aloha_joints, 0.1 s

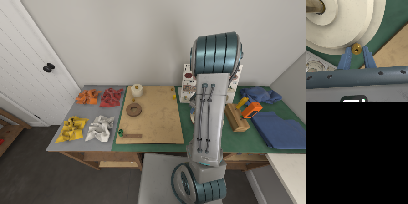R joints -16 29 -31 122 26 36 99, 474 -69 87, 0 0 -100, -75 66 0, 26. Torso joints 530. Base. Camera 0 158 716, 64 7 -77, 10 -99 0
[-0.283, 0.510, -0.539, 2.124, 0.451, 0.620, 1.724, 0.23, 0.530, 0.000, 0.000, 0.000]

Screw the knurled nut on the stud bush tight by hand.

[-0.273, 0.507, -0.526, 2.123, 0.439, 0.618, 1.685, 0.23, 0.530, 0.000, 0.000, 0.000]
